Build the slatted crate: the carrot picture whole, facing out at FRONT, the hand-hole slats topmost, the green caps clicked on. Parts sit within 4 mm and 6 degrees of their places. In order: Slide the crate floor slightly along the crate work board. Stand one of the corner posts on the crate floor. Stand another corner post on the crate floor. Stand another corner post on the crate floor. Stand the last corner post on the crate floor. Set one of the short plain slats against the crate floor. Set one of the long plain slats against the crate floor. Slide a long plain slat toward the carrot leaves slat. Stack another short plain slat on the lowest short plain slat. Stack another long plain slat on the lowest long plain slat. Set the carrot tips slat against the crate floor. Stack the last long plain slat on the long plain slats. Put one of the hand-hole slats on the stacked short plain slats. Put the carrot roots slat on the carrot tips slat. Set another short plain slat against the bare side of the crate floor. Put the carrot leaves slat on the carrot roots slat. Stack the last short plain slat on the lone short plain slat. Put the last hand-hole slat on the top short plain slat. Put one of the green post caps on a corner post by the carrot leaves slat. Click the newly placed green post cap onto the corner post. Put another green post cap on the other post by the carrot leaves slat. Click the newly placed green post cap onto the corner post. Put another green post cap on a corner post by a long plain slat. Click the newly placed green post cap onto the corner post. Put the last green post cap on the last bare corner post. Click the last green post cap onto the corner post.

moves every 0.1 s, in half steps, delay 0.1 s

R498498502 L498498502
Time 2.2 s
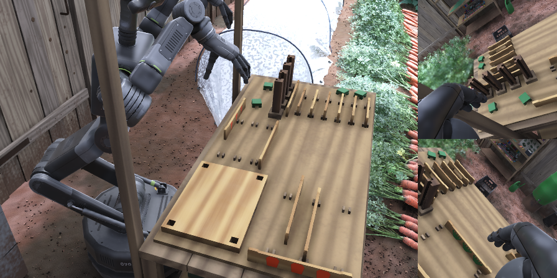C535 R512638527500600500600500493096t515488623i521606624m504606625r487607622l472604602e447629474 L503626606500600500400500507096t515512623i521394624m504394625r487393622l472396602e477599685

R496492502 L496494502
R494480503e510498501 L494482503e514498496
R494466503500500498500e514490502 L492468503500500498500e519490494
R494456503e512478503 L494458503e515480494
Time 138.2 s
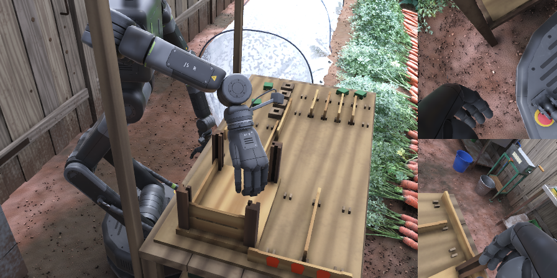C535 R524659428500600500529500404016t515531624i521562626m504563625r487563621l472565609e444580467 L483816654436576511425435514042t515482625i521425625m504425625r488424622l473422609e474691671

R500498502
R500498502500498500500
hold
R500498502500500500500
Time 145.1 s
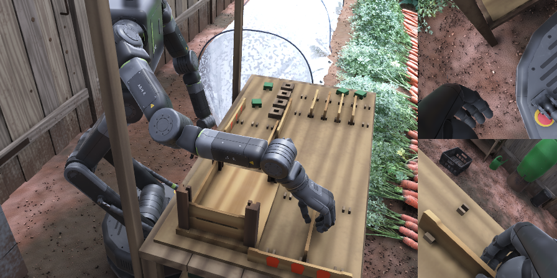C535 R565693433500600500598500480010t515535624i521559625m504560625r487561621l473563609e474649475 L483816654436576511425435514042t515482625i521425625m504425625r488424622l473422609e474691671

Rm500495500r500496500l500496500
Rt500499500m500494500r500496500l500496500
Rm500494500r500496500l500496500
Rt500505499i500497499m500500499r500496500l500496500
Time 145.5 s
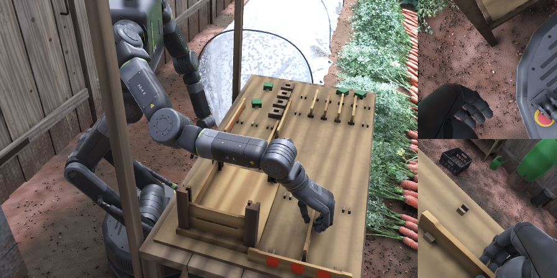C535 R565693433500600500598500480009t515533624i521560625m504553626r487556621l473558609e474649475 L483816654436576511425435514042t515482625i521425625m504425625r488424622l473422609e474691671

Rt501511497i500495499m500500498
Rt501515495i500493498m500499498
Rt501511496m501495497
R498496502i500494498m501494497r500498500
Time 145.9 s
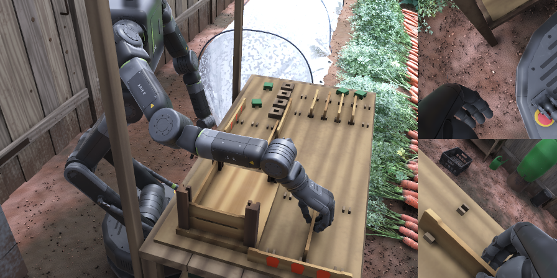C535 R565693433500600500598500480004t515537623i521558625m504555625r487553621l473554609e474649475 L483816654436576511425435514042t515482625i521425625m504425625r488424622l473422609e474691671

Rt501509497r501498499
Ri499494498
R500494502r501498499
R500480502
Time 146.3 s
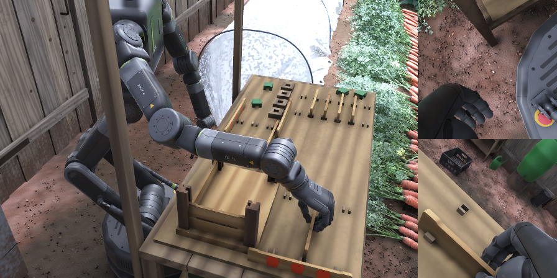C535 R564693433500600500598500480003t516537623i521557624m504554625r488552621l473554609e474649475 L483816654436576511425435514042t515482625i521425625m504425625r488424622l473422609e474691671

R498460502
R498434502
R498412502
R496402504
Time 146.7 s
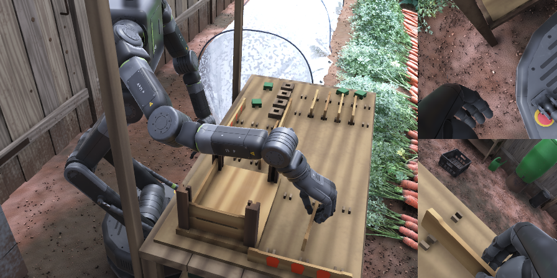C535 R564683433500600500598500480003t516537623i520557624m504554625r488551621l473554609e473647473 L483816654436576511425435514042t515482625i521425625m504425625r488424622l473422609e474691671

R491398505
R473400511
R452406519500500498500
R425424531
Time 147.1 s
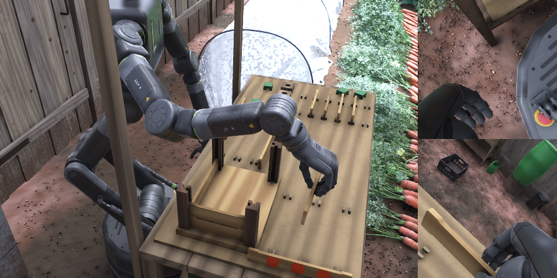C535 R561662435500600500598500479003t516537623i520557624m504554625r488551621l473554609e472640470 L483816654436576511425435514042t515482625i521425625m504425625r488424622l473422609e474691671

R407444537500500498500e397494457
R413468534500498498500t499510497m500496498r499500500e393482460
R429484530e406476470
R441494527e417474479
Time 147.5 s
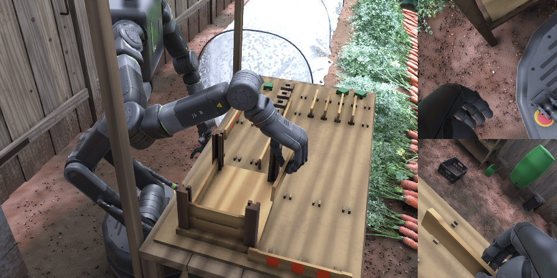C535 R543652441502600499598497480003t516537623i520557624m504554625r488551621l473554609e453638462 L483816654436576511425435514042t515482625i521425625m504425625r488424622l473422609e474691671

R445494526502500500500e428486488
R443494529500500498500e444518500
R437494529e457546511
R435494527
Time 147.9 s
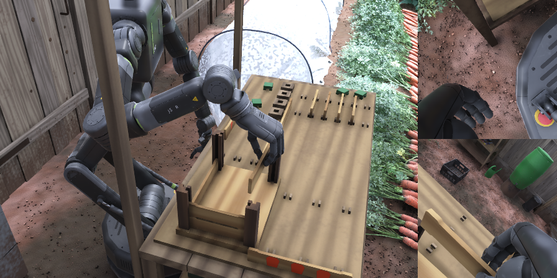C535 R530651447504600498598496480003t515537623i520557624m504554625r487551621l473554609e437637459 L483816654436576511425435514042t515482625i521425625m504425625r488424622l473422609e474691671

R429494528502498500500
R407492537500498498500
R392492542
R396492542500500500500e458560535
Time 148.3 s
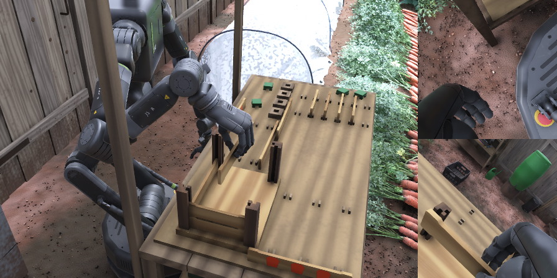C535 R512649454506600498598494481003t515537623i520557624m504554625r487551621l473554609e430651465 L483816654436576511425435514042t515482625i521425625m504425625r488424622l473422609e473691671

R409496536500500500500e447536526
R437508527e444518520
R462520518e452512517
R485528508e459508515
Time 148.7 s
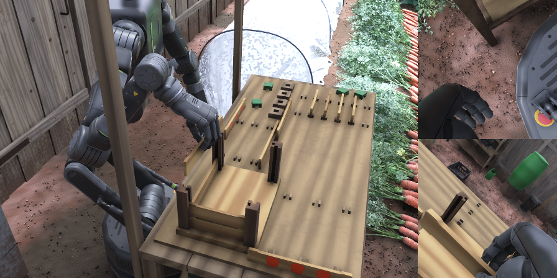C535 R495650461507600497598493480003t515537623i520557624m504554625r487551621l473554609e419661471 L483816654436576511425435514042t515482625i521425625m504425625r488424622l473422609e474691671

R498528502e473510513
R502516504e491506507
hold
R502498502500500500500t499510497i500493498m500496499r501499500l500499500
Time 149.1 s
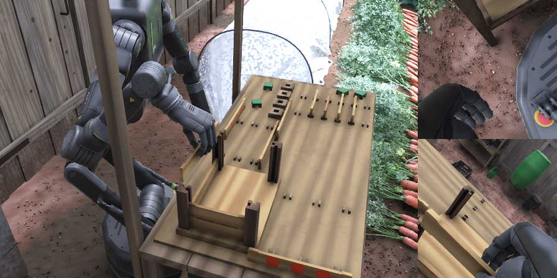C535 R493655461506600498598494481003t515537623i520557624m504554625r487551621l473554609e413662474 L483816654436576511425435514042t515482625i521425625m504425625r488424622l473422609e474691671

hold
hold
R506498501504496504500
R508498501509492505500
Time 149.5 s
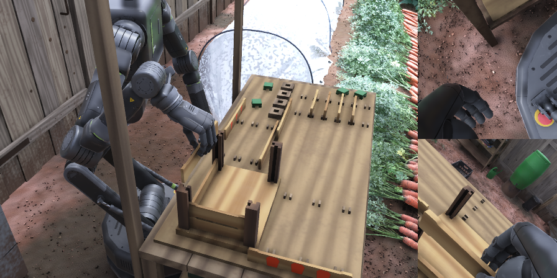C535 R493655461506600498598494481003t515536624i521556625m504554625r488551621l472553609e413662474 L483816654436576511425435514042t515482625i521425625m504425625r488424622l473422609e474691671

R506496501
hold
hold
hold
hold
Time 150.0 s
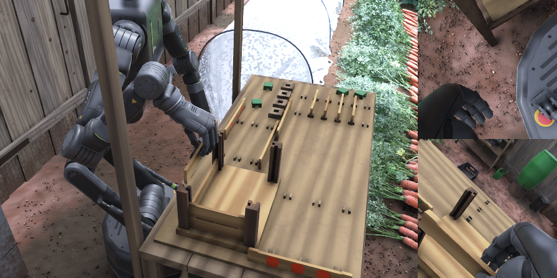C535 R494654461504600502599496484003t515536624i521556625m504554625r488551621l472553609e414661473 L483816654436576511425435514042t515482625i521425625m504425625r488424622l473422609e474691671

hold
R504500502
R506502501
hold
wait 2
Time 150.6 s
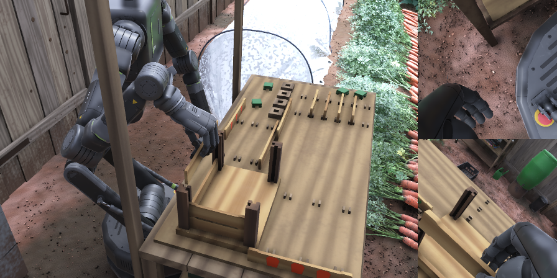C535 R494655461504600502599496484003t515536624i521556625m504554625r488551621l472553609e414661473 L483816654436576511425435514042t515482625i521425625m504425625r488424622l473422609e474691671

R502498502498502502500
R500496502498504502500
hold
R502498504500502500500
hold
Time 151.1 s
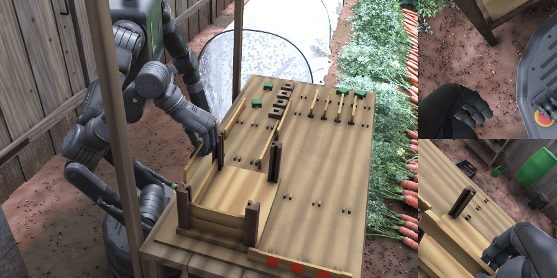C535 R494654461504600501598497482003t515536624i521556625m504554625r488551621l472553609e414660472 L483816654436576511425435514042t515482625i521425625m504425625r488424622l473422609e474691671

R502498502
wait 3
R502496502
hold
hold
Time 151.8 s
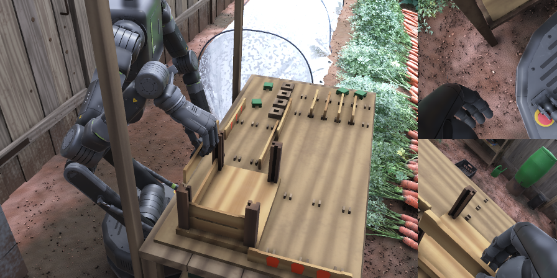C535 R494654461504600501598497482003t515536624i521556625m504554625r488551621l472553609e414661472 L483816654436576511425435514042t515482625i521425625m504425625r488424622l473422609e474691671

hold
R502502502
R502506502
R502510502
R502512502
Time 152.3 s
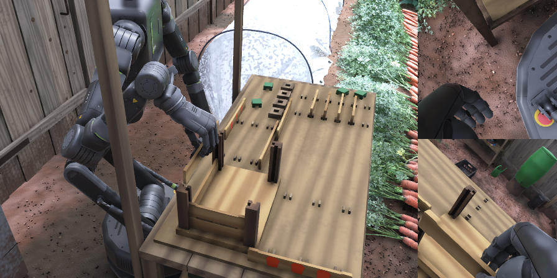C535 R494655461504600501598497482003t515536624i521556625m504554625r488551621l472553609e414661473 L483816654436576511425435514042t515482625i521425625m504425625r488424622l473422609e474691671

R502512504
R502512504
hold
hold
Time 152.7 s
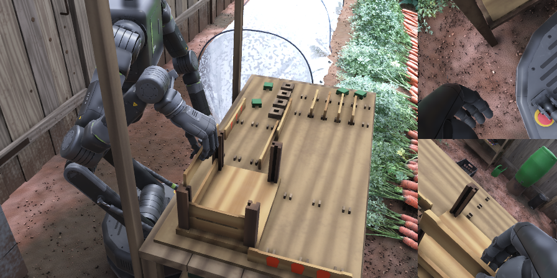C535 R494658461504600501598497482003t515536624i521556625m504554625r488551621l472553609e413663474 L483816654436576511425435514042t515482625i521425625m504425625r488424622l473422609e474691671

R502498502
hold
R502500502
R502512502
R502526502
R502544502
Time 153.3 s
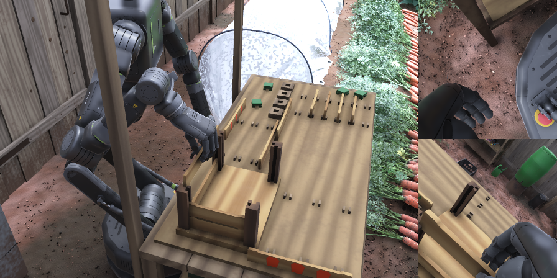C535 R494660461504600501598497482003t515536624i521556625m504554625r488551621l472553609e413663475 L483816654436576511425435514042t515482625i521425625m504425625r488424622l473422609e474691671

R502556502
R500558502t499510497r500498499
R502554502
R502542502
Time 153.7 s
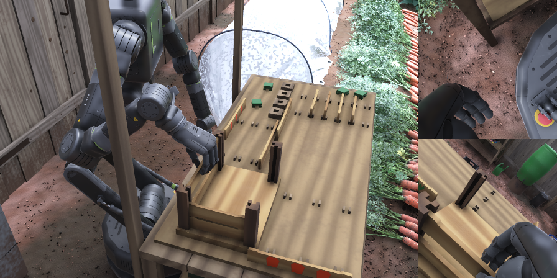C535 R494671461504600502598497482004t515536624i521556625m504554625r488551621l472553609e409669481 L483816654436576511425435514042t515482625i521425625m504425625r488424622l473422609e474691671

R502528502t499508498i500495498m500498499r500499499
R502512502t500503499i500498499m500499499r500499500
Rt500499500i500501500m500501500r500501500l500501500
Rt500499500i500502500m500502500r500502500l500502500
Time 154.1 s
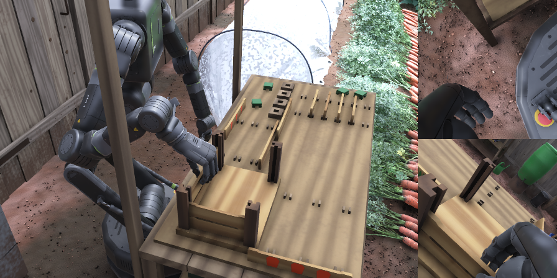C535 R494678461504600501598497482004t515536624i521556624m504554625r488551621l473553609e407672484 L483816654436576511425435514042t515482625i521425625m504425625r488424622l473422609e474691671

Rt500498500i500502500m500502500r500503500l500503500
Rt500498500i500503500m500503500r500503500l500503500
Rt500497500i500503500m500503500r500503500l500503500
Rt500498500m500506500r500507500l500506500
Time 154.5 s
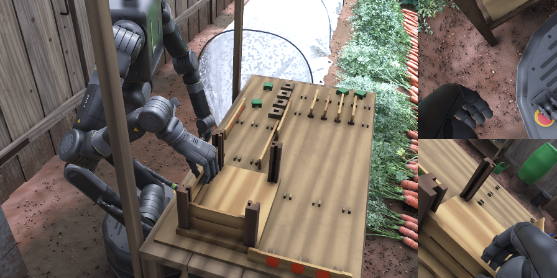C535 R494678461504600501598497482009t515534624i521559625m504556625r488554621l473556609e407672484 L483816654436576511425435514042t515482625i521425625m504425625r488424622l473422609e474691671

Ri500501501r500508500l500507500
Ri500501501l500506500
hold
hold
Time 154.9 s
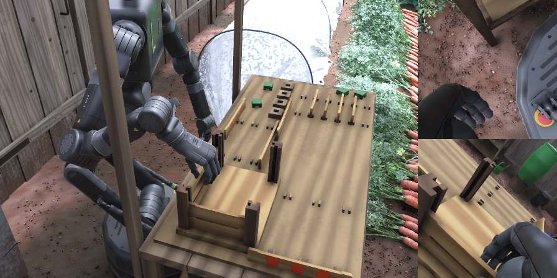C535 R494678461504600501598497482015t515532624i521561625m504562625r488562621l472563609e407672484 L483816654436576511425435514042t515482625i521425625m504425625r488424622l473422609e474691671

R502482502
R502462502
R504444504
R509438507t500499500i500501500m500501500l500501500
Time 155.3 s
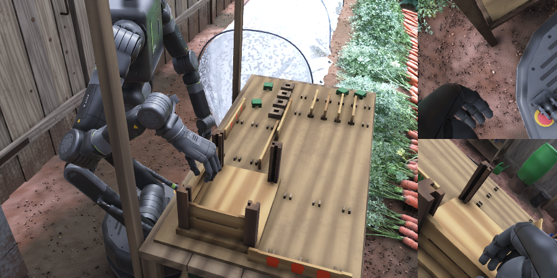C535 R494674461504600501598497482015t515532624i521562626m504562625r488563621l472564609e408670482 L483816654436576511425435514042t515482625i521425625m504425625r488424622l473422609e474691671

R526448517
R546462529
R569472545
R587474557
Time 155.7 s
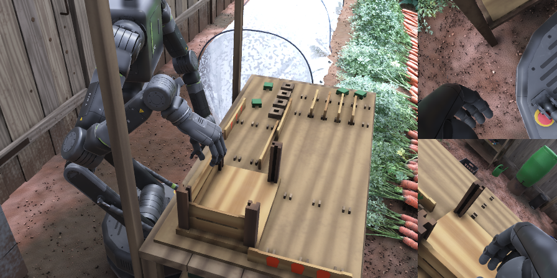C535 R499663464504600501598497482017t515531624i521562626m504563625r488563621l472565609e414664475 L483816654436576511425435514042t515482625i521425625m504425625r488424622l473422609e474691671

R598474564
R596476566500500500500e560400445
R570482549
R544488529
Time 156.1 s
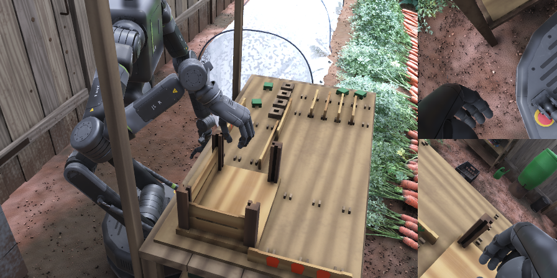C535 R519658477503600501598498482017t515531624i521563626m504563625r488563621l472565609e427647463 L483816654436576511425435514042t515482625i521425625m504425625r488424622l473422609e474691671

R531492523
R529492521
R531490523e521432488
R530490521500500500500e519442490
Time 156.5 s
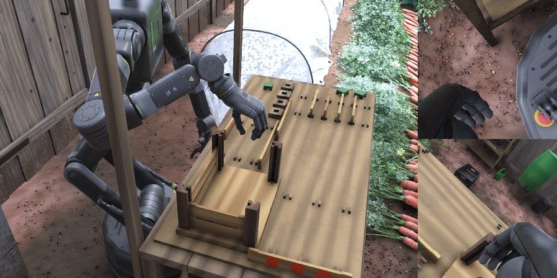C535 R526656482503600501598498482017t515531624i521563626m504563625r488563621l472565609e432634459 L483816654436576511425435514042t515482625i521425625m504425625r488424622l473422609e474691671

R528492517e530484499
R537490526500502500500e562552511
R555486544e602584527
R569480557e619572537
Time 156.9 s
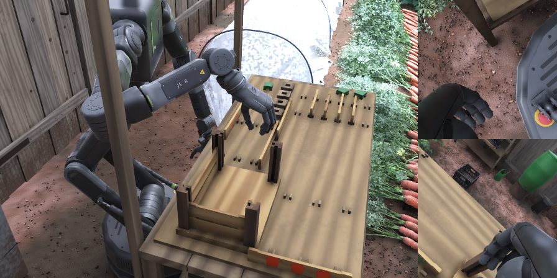C535 R533655486502600501598498481017t515531624i521563626m504563625r488563621l472565609e440631459 L483816654436576511425435514042t515482625i521425625m504425625r488424622l473422609e474691671

R571474575e622540543
R565470593
R546466608498500500500
R525468614
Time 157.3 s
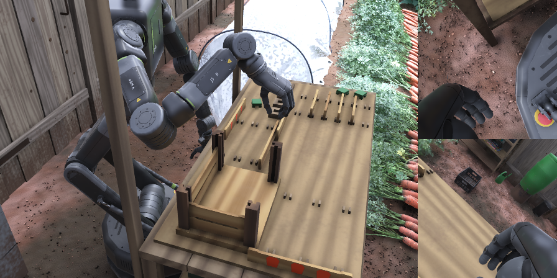C535 R548650502502600501598498481017t515531624i521563626m504563625r488563621l472565609e467642468 L483816654436576511425435514042t515482625i521425625m504425625r488424622l473422609e474691671

R503468620e582486551
R487470620500500500500e567456537
R477470619e560432530
R473472618500500502500e558422534
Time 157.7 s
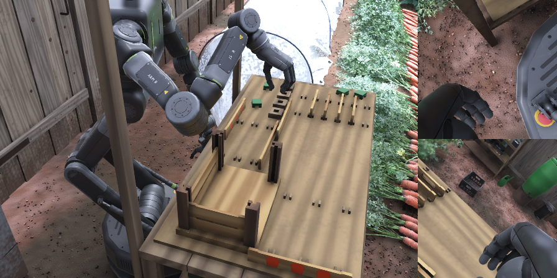C535 R550644527502600500598498481017t515531624i521563626m504563625r488563621l472565609e486638479 L483816654436576511425435514042t515482625i521425625m504425625r488424622l473422609e474691671

R473474616e557416542
R475474616e554410550
R477476603e546416555
R482478587e536428554
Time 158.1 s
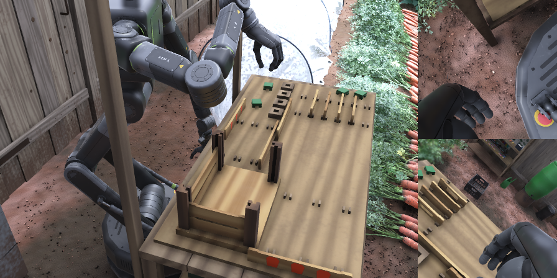C535 R544638553501600500598499481017t515531624i521563626m504563625r488563621l472565609e498620488 L483816654436576511425435514042t515482625i521425625m504425625r488424622l473422609e474691671

R485484564e523442544
R489488542500500502500e511454529
R494494521e506474515
Re500492504
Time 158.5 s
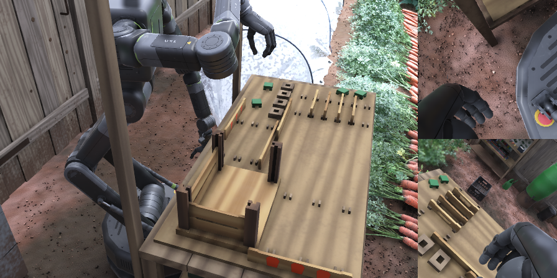C535 R541635568500600499598500480017t515531624i521563626m504563625r488563621l472565609e504607497 L483816654436576511425435514042t515482625i521425625m504425625r488424622l473422609e474691671

hold
hold
hold
hold
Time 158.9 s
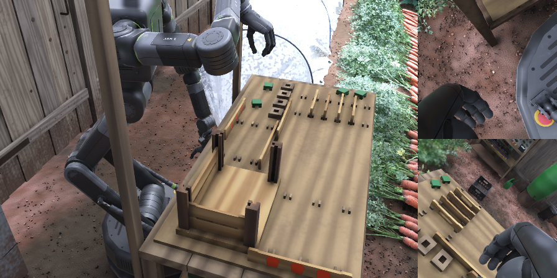C535 R541635569500600500598500480017t515531624i521563626m504563625r488563621l472565609e504605498 L483816654436576511425435514042t515482625i521425625m504425625r488424622l473422609e474691671

hold
R496500498
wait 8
B497499500
B488494498
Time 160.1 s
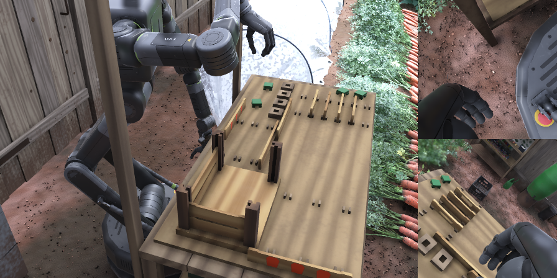C535 R541635569500600500598500480017t515531624i521563626m504563625r488563621l472565609e504606498 L483816654436576511425435514042t515482625i521425625m504425625r488424622l473422609e474691671

B474488497
B464483496
R483492492 B463482496
B471486496
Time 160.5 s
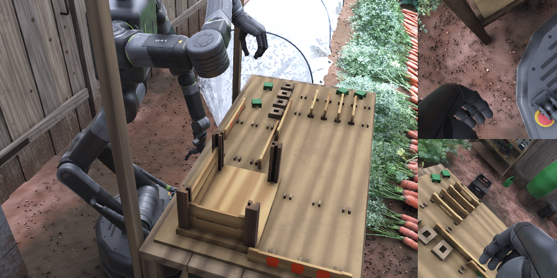C535 R532635565500600499598500480017t515531624i521563626m504563625r488563621l472565609e494605493 L474816650436576511425435515042t515482625i521425625m504425625r488424622l473422609e464691667

B486494498
hold
hold
hold
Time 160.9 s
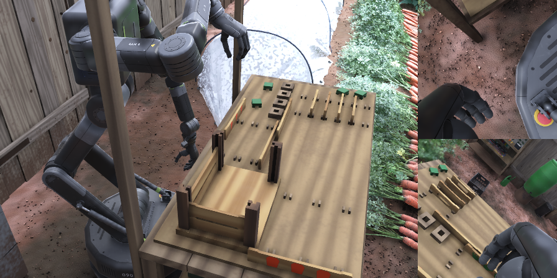C535 R521634560501600500598499479017t515531624i521563626m504563625r488563621l472565609e485606490 L465815646437576512425435515042t515482625i521425625m504425625r488424622l473422609e457691663

hold
hold
hold
hold
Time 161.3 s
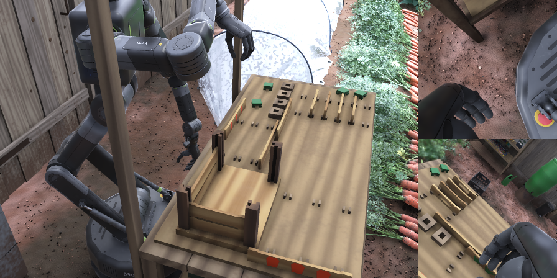C535 R523635561500600500598500479017t515531624i521563626m504563625r488563621l472565609e485606490 L466816647436576512425435515042t515482625i521425625m504425625r488424622l473422609e457691664

hold
hold
R500514500e496494496
R498530500e495494491
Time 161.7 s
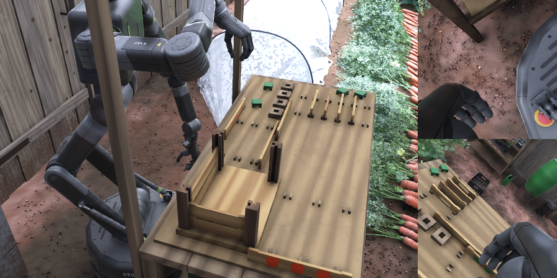C535 R523635561500600500598500479017t515531624i521563626m504563625r488563621l472565609e485606490 L466816647436576512425435515042t515482625i521425625m504425625r488424622l473422609e457691664

R498550498e495510491
R498570498e499530492
R500592498e501548494
R502604500e502558496
